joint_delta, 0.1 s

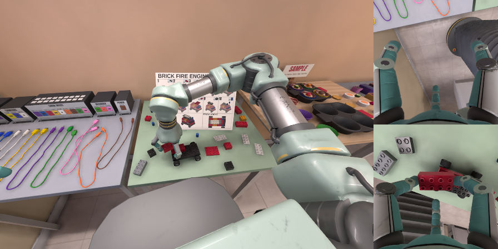R joints 101 23 -102 117 -113 93 -11, 406 -55 83, 0 1 -100, -25 -97 -1, 66, tips 0 -43 145, 37 23 145, -32 19 144. L joints 132 74 -92 124 -120 151 -86, 299 368 290, 0 0 -100, 17 -99 0, 142, tips 0 82 147, 71 -41 147, -71 -41 147. Torso joints 269. Base. Head -18 45. Camera 102 -23 527, 67 -22 -71, -31 -95 0

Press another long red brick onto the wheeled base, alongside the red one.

R486546515586467523701486t500504499i496495499m500500500 L500500499500499500499500 B500500500
